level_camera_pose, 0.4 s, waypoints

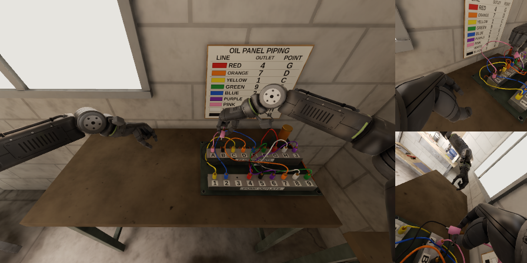R 96 358 393, -14 99 8, -96 -15 23, 5, tips 14 27 105, 13 52 106, 5 37 56, -8 35 50, -18 34 46. L -168 389 368, 57 79 -24, -25 -11 -96, 17, tips 13 -19 105, 13 -60 105, 6 -37 62, -8 -34 55, -18 -32 50. Base. Head 0 42. Camera 566, 0 67 74, 100 0 0
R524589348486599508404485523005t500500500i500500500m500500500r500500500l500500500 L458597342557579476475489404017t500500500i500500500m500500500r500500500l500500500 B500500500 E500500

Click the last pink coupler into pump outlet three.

R532597337475590535404482478000t501505499i501495499 L458597342556579476475489404017r500500499l500500499
